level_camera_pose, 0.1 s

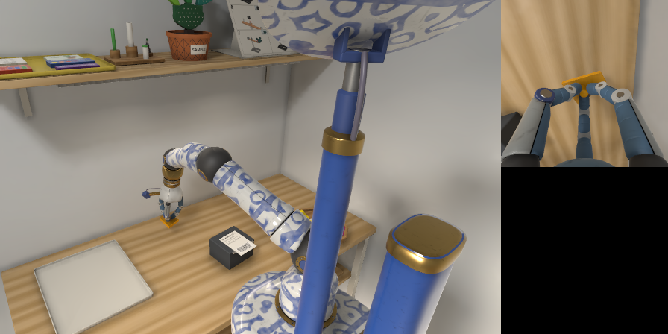R -272 770 1096, -13 99 5, 2 -5 100, 9, tips 0 -13 146, 10 6 146, -11 5 146. Base. Camera 856, 2 44 90, 100 -5 0
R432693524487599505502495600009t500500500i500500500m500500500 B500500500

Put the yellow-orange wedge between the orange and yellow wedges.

R442692527487599503488495599000t500510495i490493494m509493494
